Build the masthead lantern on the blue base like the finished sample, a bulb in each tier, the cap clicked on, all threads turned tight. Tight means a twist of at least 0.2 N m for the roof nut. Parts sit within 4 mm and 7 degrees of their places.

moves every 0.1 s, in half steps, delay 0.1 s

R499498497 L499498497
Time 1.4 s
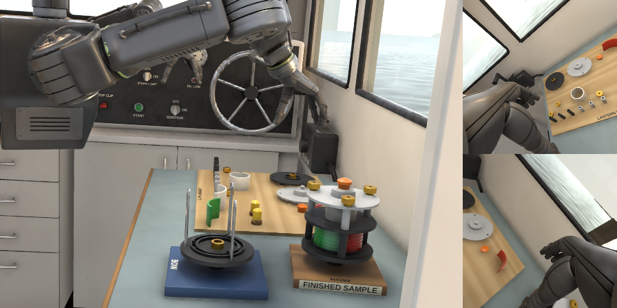C514 R541551553500600500594500534080t513490603i518589604m503590605r489590602l476588586e507496470 L469543640500600500406500466081t513510603i518411604m503410605r489410602l476412586e378526650

B499501496
B496503484
B492507468
B489510452
B486513440
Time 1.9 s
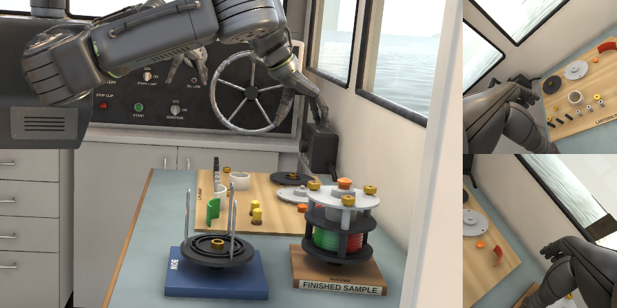C514 R540551545500600500596500528080t513490603i518589604m503590605r489590602l476588586e503496466 L474543637500600500404500472081t513510603i518411604m503410605r489410602l476412586e382526651

B484514431
B482516426
B482516425
B483516428
B485514435
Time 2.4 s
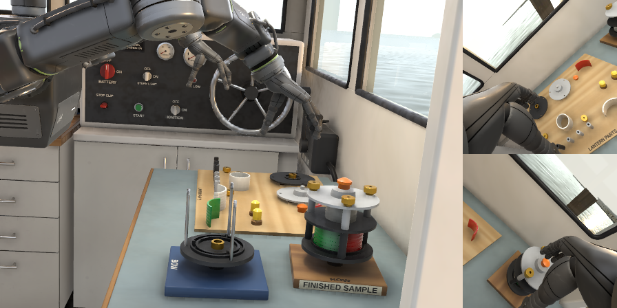C514 R531551515500600500600500504080t513490603i518589604m503590605r489590602l476588586e477496448 L490543620500600500400500496081t513510603i518411604m503410605r489410602l476412586e404526657

B487512445
B490508458
B494505474
R497500497 L497498497
hold
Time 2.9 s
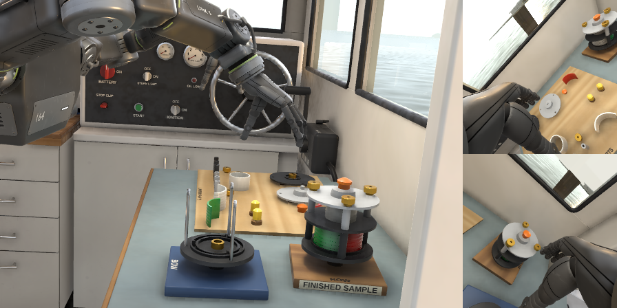C514 R522551498500600500599500488080t513490603i518589604m503590605r489590602l476588586e456496439 L497543608500600500401500512081t513510603i518411604m503410605r489410602l476412586e421526658

hold
hold
hold
hold
hold
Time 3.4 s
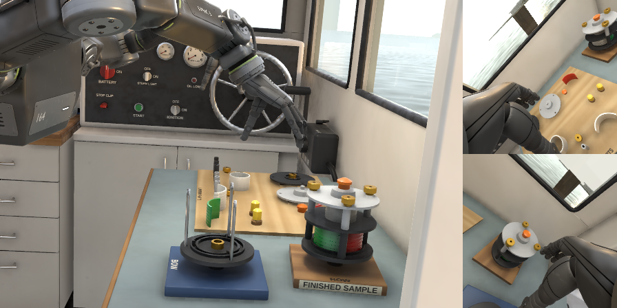C514 R523551499500600500599500489080t513490603i518589604m503590605r489590602l476588586e456496439 L497543608500600500401500511081t513510603i518411604m503410605r489410602l476412586e421526658

hold
hold
hold
Li501500500r500511501l500503502
Li502500500m501500500r500539494l501520506
Lm502500500r501552474l505547495
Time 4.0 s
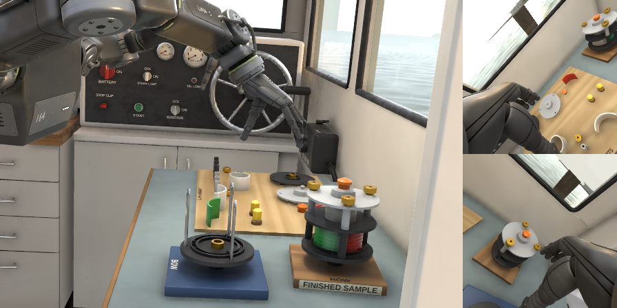C514 R523551499500600500599500488080t513490603i518589604m503590605r489590602l476588586e456496439 L497543608500600500401500511081t513510603i519411604m504410605r489424603l476417588e421526658

Lr502542458l506552471
Lr502520460l504534461
Ll501510469
Ll500500488
Lr500501497
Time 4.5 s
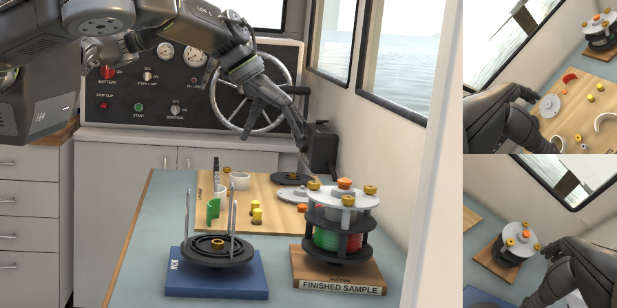C514 R523551498500600500599500488080t513490603i518589604m503590605r489590602l476588586e456496439 L497543608500600500401500511081t513511603i520411604m505410605r492466558l482468553e421526658

Ll501500497
L498500499r500500499l501500498
L500502500497502501500
L501506503495502502500
Re502502501 L503510503492504503500e500516500
L504516502490506502500e501522498
L507520499486508503500e503530497
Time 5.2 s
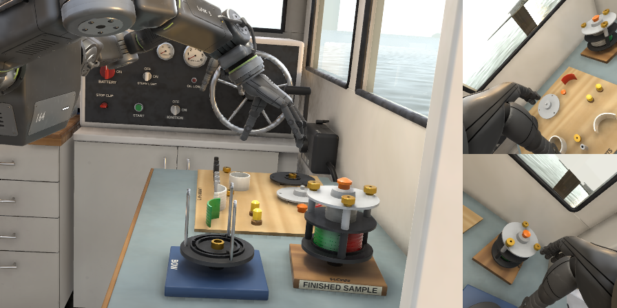C514 R523551498500600500599500488080t513490603i518589604m503590605r489590602l476588586e456496439 L498544609499600498401499512081t513511603i520411604m505410605r492466556l483468551e421527658

L511524494483510504500e505536498
L514528486481514503500e514538493
L518528477480518502500e522540490
L525530467480522502500e529542488
L528530453478526502500e539544484
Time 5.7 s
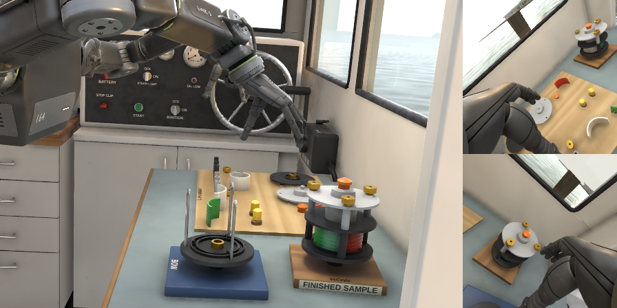C514 R523551499500600500599500488080t513490603i518589604m503590605r489590602l476588586e456496439 L500549608496599488402498520081t513511603i520411604m505410605r492466556l483468551e422534657

L534528440478530500500e549540481
L535526426481534499500e559534477
L539520412482538497500e570528473
L538514403486542496500e581518467
L540508395490544494500e584506466
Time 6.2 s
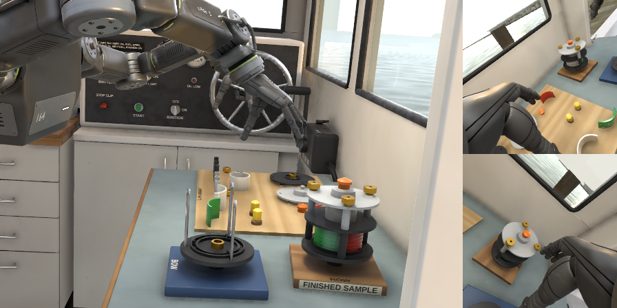C514 R523551499500600500599500488080t513490603i518589604m503590605r489590602l476588586e456496439 L507554597492597476408501538081t513511603i520411604m505410605r492466556l483468551e431541654

L538502393495544491500e587490463
L536498394500544489500e585478462
L532492398505542489500e581466462
L528490408510540487500e577454461
L527488420512536486500e570444462
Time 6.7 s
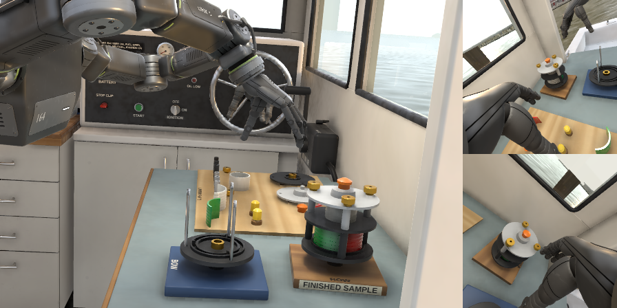C514 R523551498500600500599500488080t513490603i518589604m503590605r489590602l476588586e456496439 L514555577488596476422507563081t513511603i520411604m505410605r492466556l483468551e446540647

L524486432517532485500e560440465
L522486446519528486500e553436466
Re502502501 L523484460519522486500e543432470
Re502504501 L522486472519518486500e533434473
L518486482519514486500e524438478
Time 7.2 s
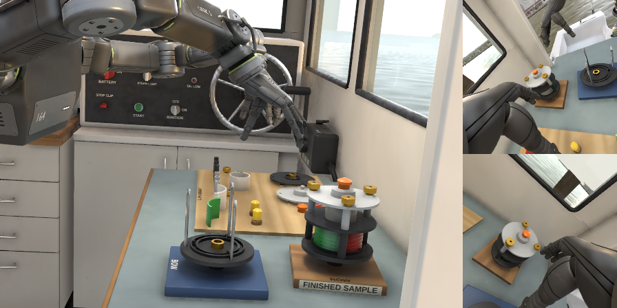C514 R523551498500600500599500488080t513490603i518589604m503590605r489590602l476588586e456496439 L520553565493599489439505579081t513511603i520411604m505410605r492466556l483468551e459526639

L517486490518512488500e519444480
L513488495515508491500e512458486
L510490498511506494500e509470489
Le505482493
hold
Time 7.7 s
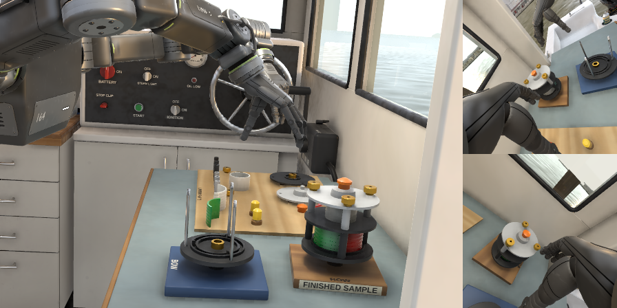C514 R523551498500600500599500488080t513490603i518589604m503590605r489590602l476588586e456496439 L523551563499600498444501583081t513511603i520411604m505410605r492466556l483468551e461519637

L498496499
L498496499
hold
hold
hold
hold
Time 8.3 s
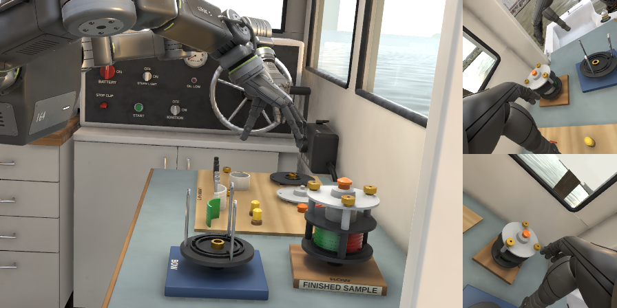C514 R523551498500600500599500488080t513490603i518589604m503590605r489590602l476588586e456496439 L524551564500600500445500584081t513511603i520411604m505410605r492466556l483468551e461517637

hold
L494498498
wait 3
R485498474500498500500 L496502498t500499500i500503501m500501500
R471498449500494500500 L498508499t500494501i500509501m500507500
R457498421500492500500 L496516498t500489501i500514501m500512500
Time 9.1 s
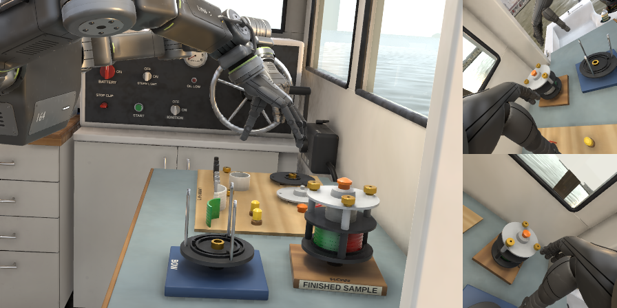C514 R522551498500600500599500489080t513490603i518589604m503590605r489590602l476588586e456496438 L524551563500600500445500584081t513510603i520411604m505411605r492466556l483468551e461517637

R449500405500490500500e432512413 L497526497t500485501i500512500m500512500
R442500391500488500500e419518408 L497542497t500487500i500511500m500512500
R438500385500486500500e406524404 L497558497t500488500i500511500m500512500
R434498377500486500500e393532403 L498570499t500487500i500512500m500512500
R432500372500486500500 L498576499501500498500t500492500i500510500m500512500
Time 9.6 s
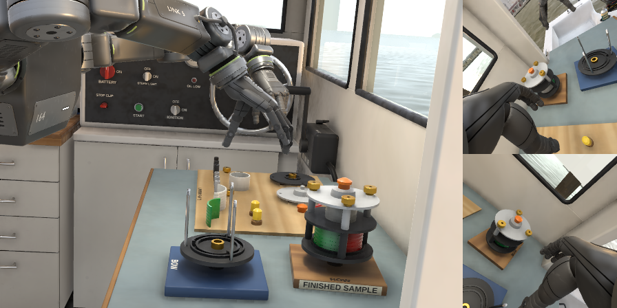C514 R514551481500600500600500495080t513490603i518589604m503590605r489590602l476588586e443498422 L524556563500600500445500584052t513493604i520430606m505428605r492466556l483468551e461520637

R427498368499486502500 L498580499i500505500m500505500
R426500365499484502500 L496582498t500497500i500503500m500505500
R425500363499484502500 L496584498t500497500
R426500361500484500500 L498584499t500498500i500502500l500500499e503524497
R426500361500484500500 L497586501t501487497i500507498m500507498r500500498l500500498
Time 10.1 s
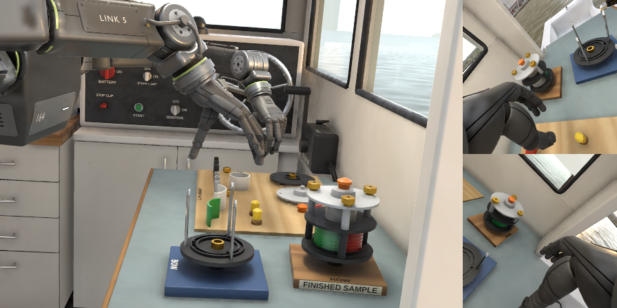C514 R500551454500600500600500506080t513490603i518589604m503590605r489590602l476588586e414511404 L524573563500600500445500584031t513483605i520440605m505439605r492466556l483468551e461526637

R427500363499484502500 L497584501t500497500i500501500m500502500r499500500l500500499
R429500369499484502500 L497584501t500501500i500498500m500499500r500500501
R431500374499486502500 L497580501t499505501r500500501l500500501
R435500382499486502500 L497574501
R440498388500488500500 L497566501
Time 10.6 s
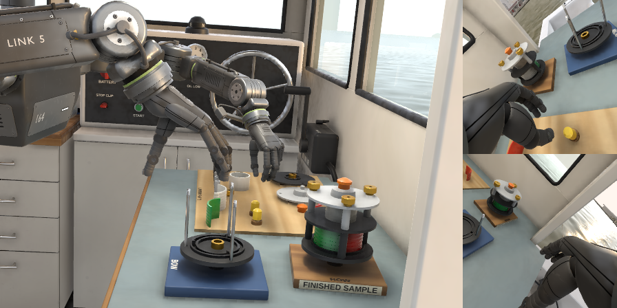C514 R488551431500600500599500515080t513490603i518589604m503590605r489590602l476588586e396522400 L524587563500600500445500584027t513480604i520441605m505441605r492466556l482468550e462530636

R445498399500488500500 L497554501
R453498411500490500500 L499544502
R465500438 L497530501
hold
L497508501
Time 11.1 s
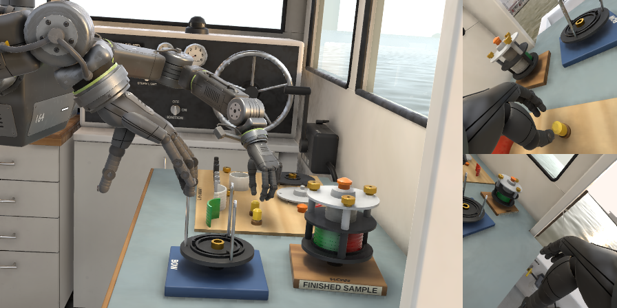C514 R478551411500600501597500523080t513490603i518589604m503590605r489590602l476588586e384529401 L524598563500600500445500584029t513481604i520440605m505440605r492466556l482468550e463535635

R494498498
hold
R497498501
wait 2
L498498504
R497496503 L500498504
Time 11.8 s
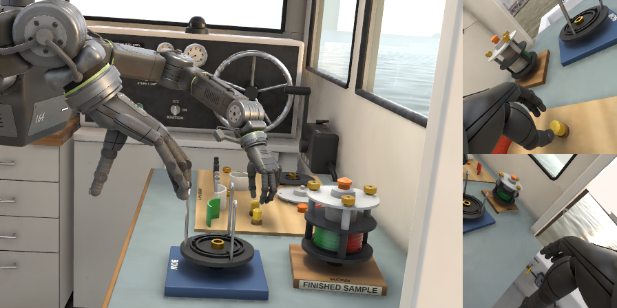C514 R477551410500600501597500523080t513490603i518589604m503590605r489590602l476588586e384530401 L524599563500600500445500584029t513481604i520440605m505440605r492466556l482468550e463535635

hold
hold
hold
hold
L497518501
L496534498
